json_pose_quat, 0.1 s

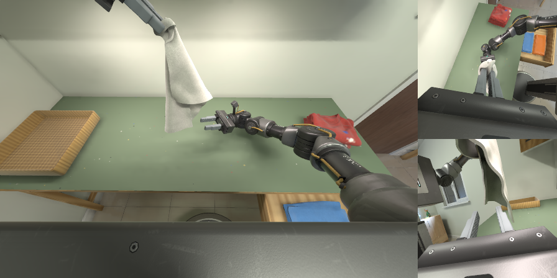R 526 16 932, -39 88 28, 92 40 0, 38. L 498 110 1285, 21 -60 -77, -98 -9 -19, 7. Base. Head 0 54. Camera 123 0 1383, 58 0 -81, 0 -100 0
{"right": {"position": [0.526, 0.016, 0.932], "rotation": [0.670, -0.329, -0.502, -0.436], "gripper": 0.038}, "left": {"position": [0.498, 0.110, 1.285], "rotation": [0.152, 0.672, -0.659, 0.303], "gripper": 0.007}, "base": [0.000, 0.000, 0.000], "head": [0.001, 0.951]}

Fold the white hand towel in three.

{"right": {"position": [0.515, 0.034, 0.939], "gripper": 0.034}, "left": {"rotation": [0.152, 0.671, -0.659, 0.303]}, "head": [0.003, 0.950]}
